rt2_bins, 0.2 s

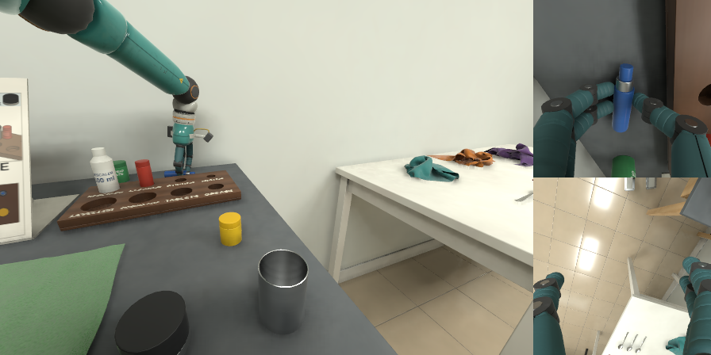R 394 -195 1211, 0 0 -100, 0 100 0, 126, tips 0 -75 146, 12 74 147, -12 74 147. L 410 683 870, -13 11 -98, -61 -79 -1, 18, tips 0 19 145, 12 -16 147, -12 -16 146. Base. Head 46 21. Camera 173 67 1078, 65 67 -35, 72 -70 0

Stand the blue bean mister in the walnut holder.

0 128 128 128 128 128 128 0 128 128 128 128 128 128 128 128 128 128 128 134 128 128 128 249 128 128 128 128 128 128 128 128 128 128 128 128 128 128
